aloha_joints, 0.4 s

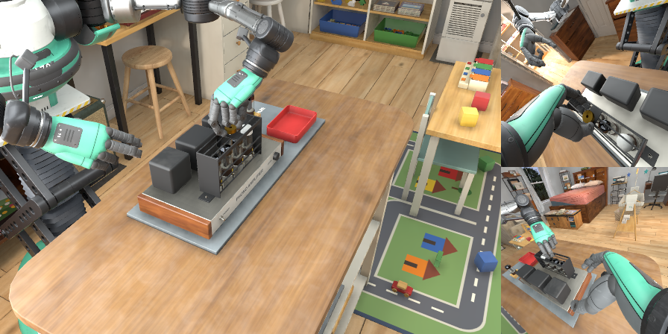R joints 62 60 -43 114 -85 56 -139, 489 -94 261, -21 68 -70, 96 30 0, 69, tips 15 5 124, 24 89 126, 6 89 125, -10 40 66, -22 39 59. L joints 100 37 -90 63 128 -90 -85, 552 167 192, 0 0 -100, 37 93 0, 28, tips 15 -25 124, 24 -68 125, 6 -68 125, -10 -40 66, -22 -39 59. Torso joints 240. Base. Camera 1110 -512 738, -48 64 -60, 81 59 0
[1.752, 0.653, -1.571, 1.105, 2.238, -1.565, -1.487, 0.29, 0.015, -0.025, 0.124, 0.024, -0.068, 0.125, 0.006, -0.068, 0.125, -0.010, -0.040, 0.066, -0.022, -0.039, 0.059, 1.075, 1.049, -0.750, 1.985, -1.477, 0.982, -2.424, 0.72, 0.015, 0.005, 0.124, 0.024, 0.089, 0.126, 0.006, 0.089, 0.125, -0.010, 0.040, 0.066, -0.022, 0.039, 0.059, 0.240, 0.000, 0.000, 0.000]

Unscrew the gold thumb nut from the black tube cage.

[1.751, 0.674, -1.577, 1.136, 2.237, -1.529, -1.449, 0.21, 0.015, -0.026, 0.124, 0.024, -0.061, 0.125, 0.006, -0.062, 0.125, -0.010, -0.040, 0.066, -0.021, -0.039, 0.059, 1.074, 1.049, -0.750, 1.985, -1.477, 0.982, -2.424, 0.72, 0.015, 0.004, 0.124, 0.024, 0.089, 0.126, 0.006, 0.089, 0.125, -0.010, 0.040, 0.067, -0.021, 0.039, 0.059, 0.240, 0.000, 0.000, 0.000]
